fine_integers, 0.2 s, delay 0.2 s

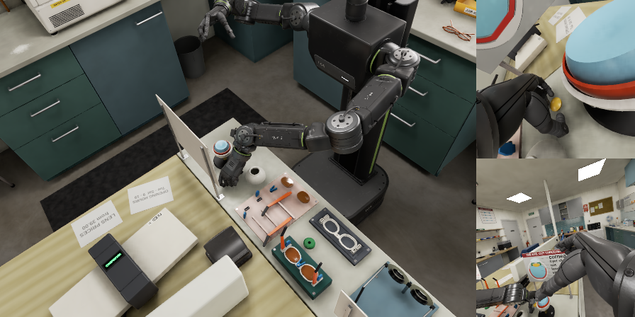R 439 -225 359, 34 84 -42, 90 -17 39, 81, tips 13 -10 103, 18 89 104, 3 90 105, -11 90 102, -24 88 86. L 639 34 -2, 0 0 -100, -100 -9 0, 23, tips 13 -15 91, 13 -64 91, 5 -36 62, -8 -34 55, -18 -33 50. Base. Camera 924 672 1021, -28 -54 -79, -79 59 -13
43884,-22474,35853,-16194,-17249,-14093,8060,1253,-1036,10329,1775,8899,10427,330,8962,10528,-1055,8990,10218,-2365,8785,8576,63918,3366,-199,23115,-21225,-2,2296,1321,-1466,9077,1339,-6405,9123,532,-3639,6229,-834,-3366,5544,-1807,-3276,4982,0,0,0

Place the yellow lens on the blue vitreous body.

43903,-22465,35842,-16195,-17255,-14089,8060,1252,-1034,10329,1776,8898,10428,330,8961,10528,-1056,8989,10218,-2365,8784,8576,63913,3338,-246,23102,-21228,-14,494,1486,-2800,9096,1502,-5371,9184,533,-3640,6240,-836,-3368,5551,-1786,-3277,4990,24,9,0
